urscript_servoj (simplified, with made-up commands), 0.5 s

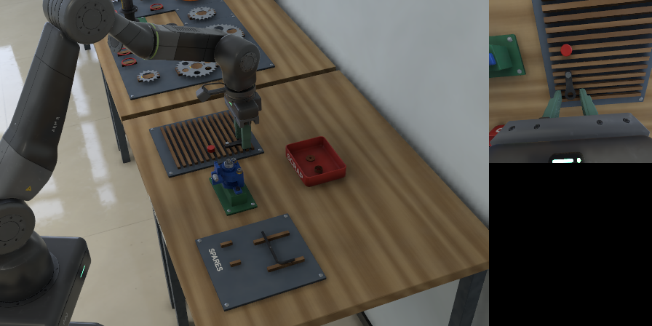R joints -45 44 70 0 66 20, 514 358 19, 0 0 -100, -42 91 0, 35. Torso joints 369. Base. Camera 662 -853 941, -9 77 -63, 100 8 -5
servoj([-0.7801, 0.7717, 1.2192, -0.0003, 1.1482, 0.3494])
rq_move(174)
set_torso([0.369])
set_base([0.000, 0.000, 0.0000])

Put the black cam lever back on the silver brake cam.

servoj([-0.7800, 0.7723, 1.2176, -0.0002, 1.1502, 0.3493])
rq_move(255)
set_base([0.000, 0.000, 0.0001])
